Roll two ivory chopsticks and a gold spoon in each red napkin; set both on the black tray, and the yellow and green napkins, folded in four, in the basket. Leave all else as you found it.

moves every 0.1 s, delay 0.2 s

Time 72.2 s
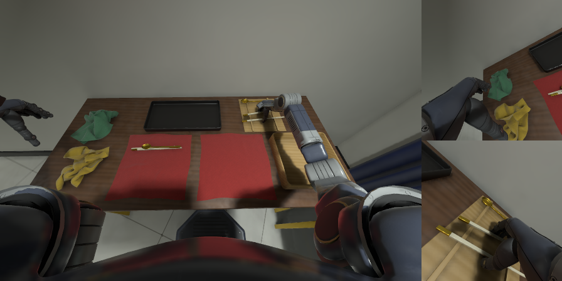C558 R574652389500600499490500600065t514512626i520589627m504595626r488593622l473595607e591609287 L364592321500600500529500404096t515512623i521394624m504394625r487393622l472396602e380587235 E500557

R500501496t500506499i500493499m500494500r500494500l500495501
R500501496t501507499i500493499m500495500r500495500l500496501
R501501497t501508498i500493499m500493499r500493500l500494501
R501501497t501510498i500491499m500491499r500491500l500491500
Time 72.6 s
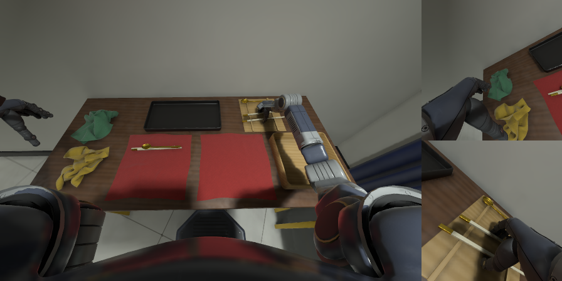C558 R574652388500600499490501599059t515514625i520585626m504590625r488588622l473589609e591610286 L364592321500600500529500404096t515512623i521394624m504394625r487393622l472396602e380587235 E500557

R501501497t501509498i500491499m500491500r500491500l500491500
R501500497t500508498i500491499m500492500r500492500l500492500
R501500496t500503500i500494500m500494500r500493500l500494500
Rt500504500i500495500m500495500r500494500l500495500
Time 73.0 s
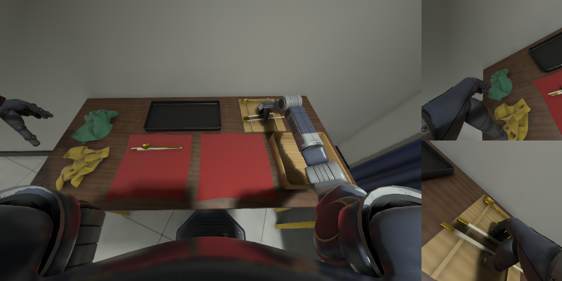C558 R574653387500600500490500599038t516525623i520576625m504580624r488578622l473579609e591611285 L364592321500600500529500404096t515512623i521394624m504394625r487393622l472396602e380587235 E500557

R500500497t500505500i500495500m500495500r500495500l500495500
R500500498500499500500t500506499i500494500m500495500r500496500l500496500
Rt500503500m500496500r500496500l500496500
R501500499t500505499i500495499m500496500r500495500l500496500
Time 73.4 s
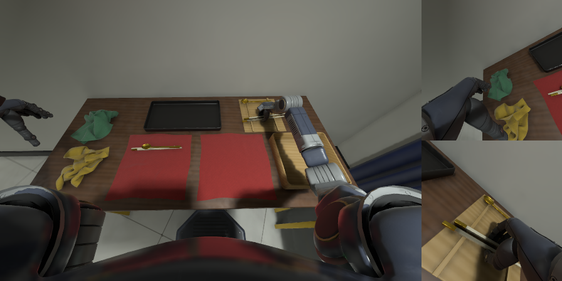C558 R574653386500600500490500599025t516531623i520568624m504573624r488570622l472572609e591611284 L364592321500600500530500404096t515512623i521394624m504394625r487393622l472396602e380587235 E500557

Rt500505499i500495499m500496500r500496500l500496500
Rt500505498i500495499m500496499r500497500l500497500
Rt500505499i500496500m500497500r500497500l500497500
Rm500497500r500498499l500497500
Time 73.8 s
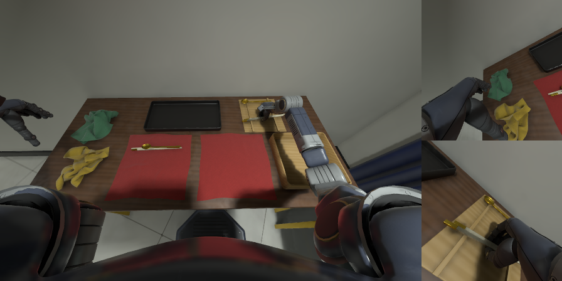C558 R574653386500600500489500599014t516536622i520562624m504567624r488564622l472567609e591611284 L364592321500600500529500404096t515512623i521394624m504394625r487393622l472396602e380587235 E500557

Rt500505499i500496499r500497499
Rt500506499i500494499m500497500l500497500
Rt500507499r500499500
Rt500507498l500498500
